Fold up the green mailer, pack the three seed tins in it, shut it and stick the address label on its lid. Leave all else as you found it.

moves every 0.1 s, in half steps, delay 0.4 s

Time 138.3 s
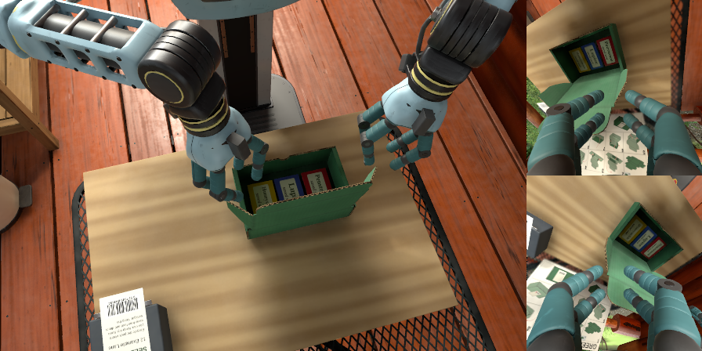C566 R495638310521597485558500581026t519478631i519521631m481521631r481479631e416600357 L551642322474594479597525493027t519522631i519479631m481479631r481521631e597595404

R585504477480422513500 L502498490511490517500
R551502489483452507500 L498498501503496505500
R520500496
R502500499494494501500 L495498503
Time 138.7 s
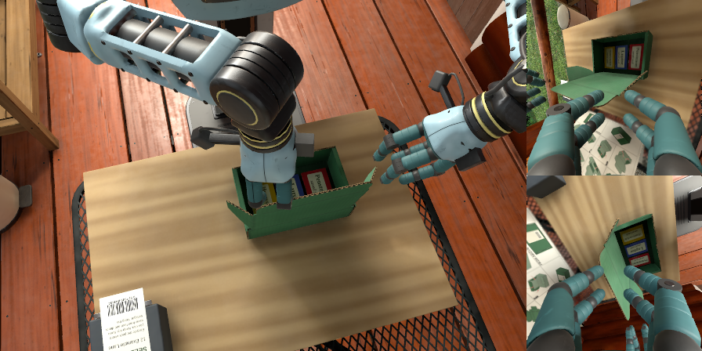C566 R510632305510599496505503600026t519479631i519521631m481521631r481479631e444598354 L553639314443582494579557522026t519521631i519479631m481479631r481521631e594604394

hold
hold
hold
hold
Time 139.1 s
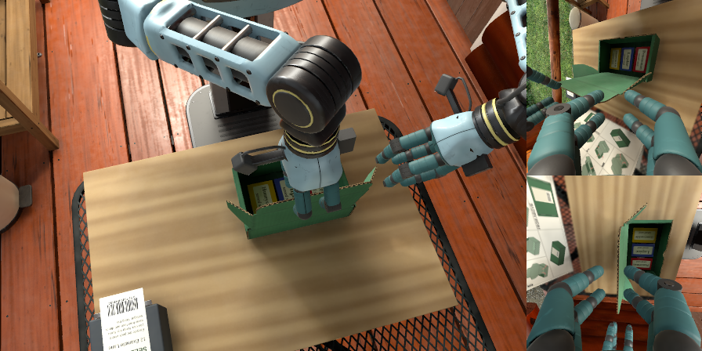C566 R519633303507599491477510597026t519479631i519521631m481521631r481479631e461600358 L554639314440580494576560525026t519521631i519479631m481479631r481521631e593605393

hold
hold
R496500505
hold
L496498505
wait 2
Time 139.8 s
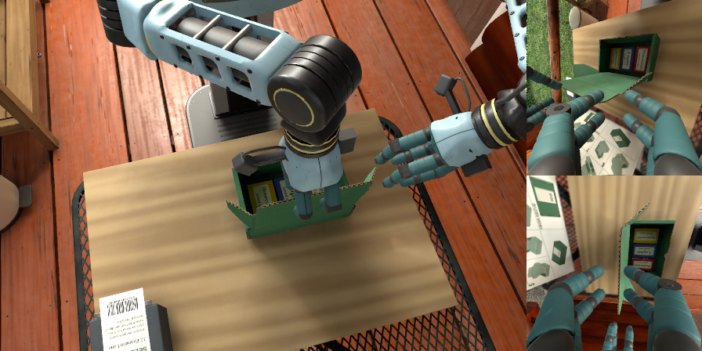C566 R519633302507599490477511597026t519479631i519521631m481521631r481479631e461600358 L554639313440580494576560525026t519521631i519479631m481479631r481521631e593606393

hold
R497520506504502503500
R498540508507502505500
R498556510511502508500
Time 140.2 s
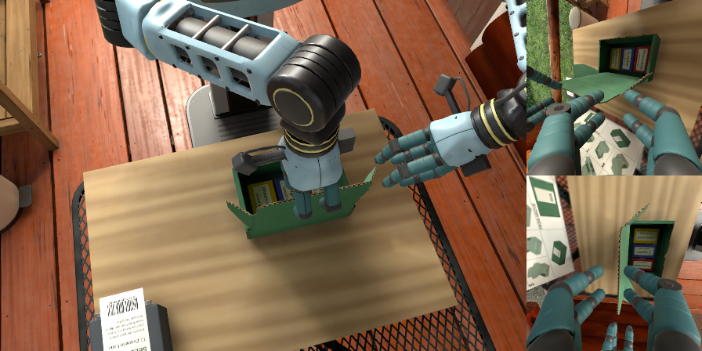C566 R519633302507599490477511597026t519479631i519521631m481521631r481479631e460600358 L553639314440580494576560525026t519521631i519479631m481479631r481521631e593605393

R498556510511500508500 L498500501
R498540508
hold
hold
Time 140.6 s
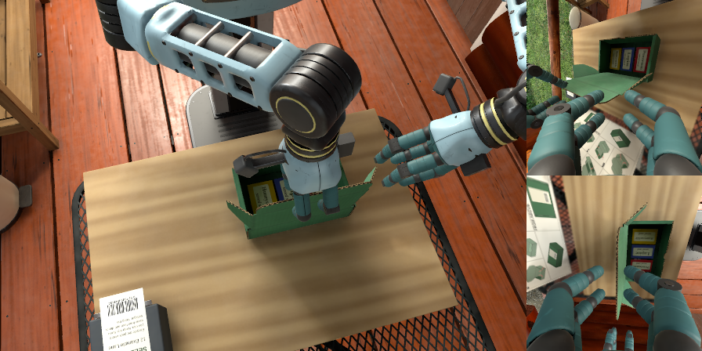C566 R519637303505600493477508597026t519479631i519521631m481521631r481479631e460601357 L553639314440580494576560525026t519521631i519479631m481479631r481521631e593605393

hold
hold
Rt500504500i500496500m500495500r500505500
R497500504500502500500
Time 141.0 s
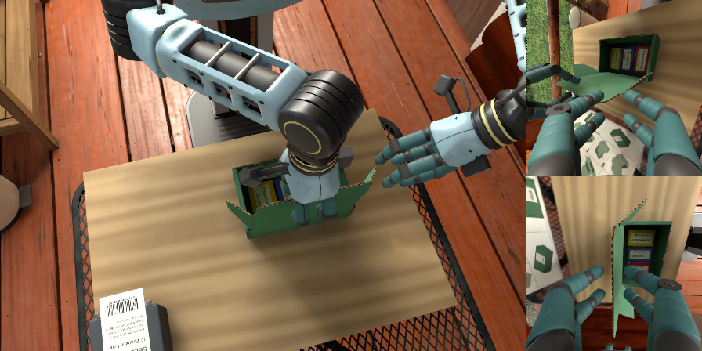C566 R519643304502600497477504597026t519479631i519521631m481521631r481479631e462605356 L553639313440580494576560525026t519521631i519479631m481479631r481521631e593605393

R497498506501502502500t500504500m500495500r500505500
R498498508499500503500t500504500i500496500m500495500r500505500
R496498509494500501500t500504500i500496500m500495500r500505500
R495500512488500499500t500504500m500495500r500505500
R491500516480500497500t500504500i500496500m500495500r500505500
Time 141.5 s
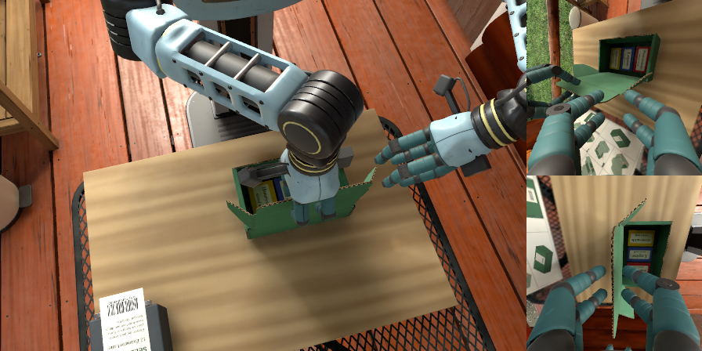C566 R519643304502600497478504597019t519482631i519518631m481517631r481483631e462605356 L553639313440580494576560525026t519521631i519479631m481479631r481521631e593605393

R490500524471500493500t500504500i500496500m500495500r500505500e421472488
R489504531460500489500t500504500m500495500r500505500e406464494
R488508538450500486500t500504500i500496500m500495500r500506499
R488516545442500485500t500504500i500496500m500499500r500501499
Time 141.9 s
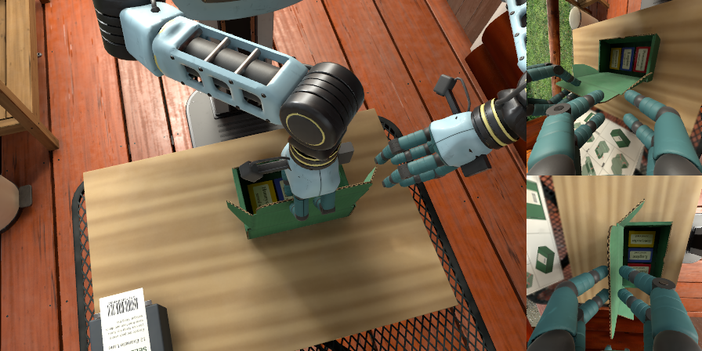C566 R519643305501600493478507597011t519487631i519514631m481512631r481488631e459604356 L553639313440580494576560525026t519521631i519479631m481479631r481521631e593605393

R486524546437500484500t500499500r500500499
R489532542434498483500t500499500i500496501
R491538539434498483500t500505498i500497499m500494498r500508498
R493542533434498483500t500513495i500489495m500485494r500517493
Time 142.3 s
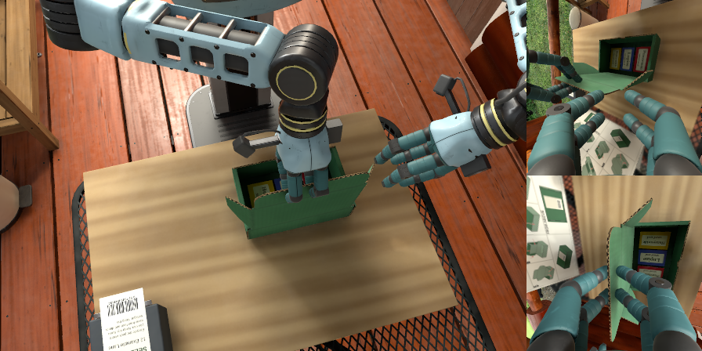C566 R517644309507594468479533592003t519491631i519509631m481508631r481491632e444598355 L553639314440580494576560525026t519521631i519479631m481479631r481521631e593605393

R495546530434498483500t500518491i500482489m500479488r500526486
R497550520437498484500t500519491i500482490m500480489r500527485
R498556510440500485500t500518491i500483489m500480488
R500558500445500486500i500485491m500482490r500527485e562532485
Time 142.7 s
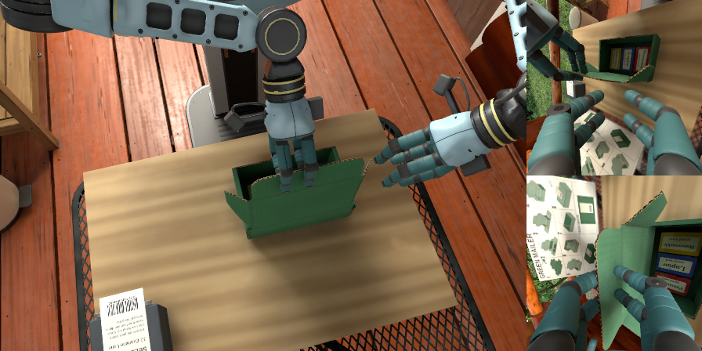C566 R516648314514574434484567572001t519489632i519506631m481506631r481490632e433593357 L553639314440580494576560525026t519521631i519479631m481479631r481521631e593605393

R502556495453500489500
R503550494464500492500
R503540494474500494500
R502528495485500497500
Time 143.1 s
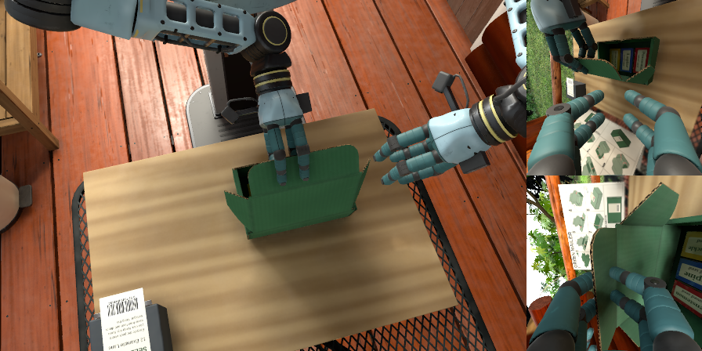C566 R515653318520542412491591541000t519488632i519500626m481500627r481488632e436593357 L553639314440580494576560525026t519521631i519479631m481479631r481521631e592606392

hold
hold
R503516496
hold
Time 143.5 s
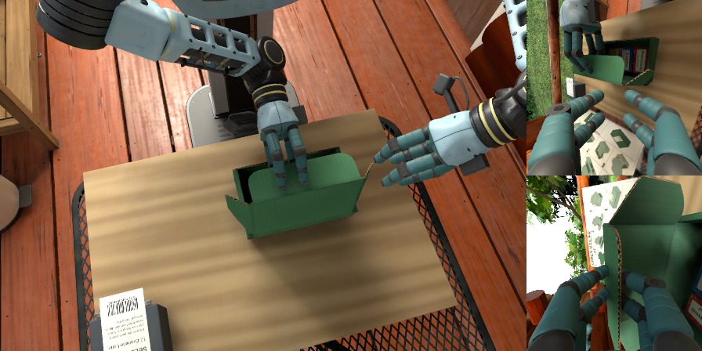C566 R515657317522520405496598519000t519487632i519502628m481502629r481487633e445598355 L553639314440580494576559525026t519521631i519479631m481479631r481521631e592606392

hold
hold
R502514499r500528485 Lt500501500i500499500m500499500r500501500
R501514502t500510496i500492496m500491495r500514494 L501504502499500503500t500513500i500487500m500487500r500513500
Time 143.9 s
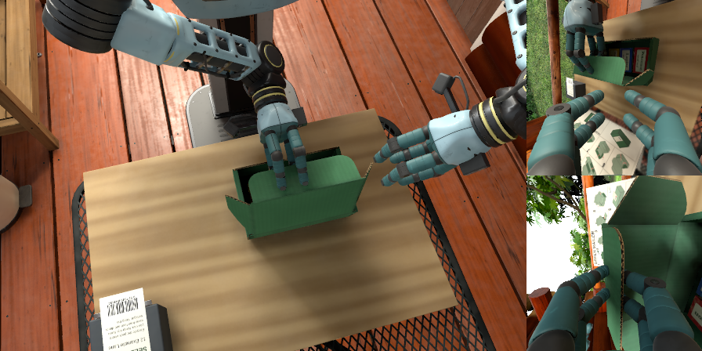C566 R515658317523516404497599516000t519487632i519503629m481502630r481487633e447599354 L553639314440580494576560525026t519521631i519479631m481479631r481521631e592606392

R500516504t500499500i500501500m500501500r500499500 L502508504498500505500t500525500i500475500m500475500r500525500
R499514507504502503500t500498500i500502500m500502500r500498500 L503510505497500506500t500526500i500474500m500474500r500526500
R498512510t500497500i500505500m500505500r500497500 L505510504495500507500
R498508510t500494498i500514501m500516500r500494498 L501510506495500507500m500491499
R497504511500500500500t499482497i500527502m500528501r500484496 L501510506495500507500
